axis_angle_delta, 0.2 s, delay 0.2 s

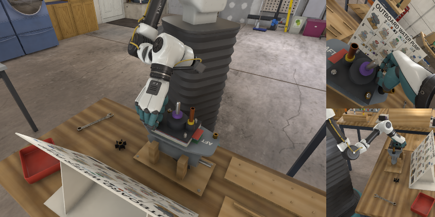R 429 -449 192, 0 0 -100, 64 -77 0, 2, tips 18 34 106, 19 58 107, 7 43 73, -10 41 65, -21 39 58. Base. Camera 797 -609 562, -71 35 -61, 44 90 1

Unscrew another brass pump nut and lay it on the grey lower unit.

position: 0.0 -0.1 0.0; rotation: 0.01 0.00 1.00 28.5; gripper: 0.2; thumb: 0.0 -0.1 0.0; index: 0.0 0.1 0.0; middle: 0.0 0.0 0.0; ring: 0.0 0.0 0.0; little: 0.0 0.0 0.0
base: 0.0 0.0 0.0
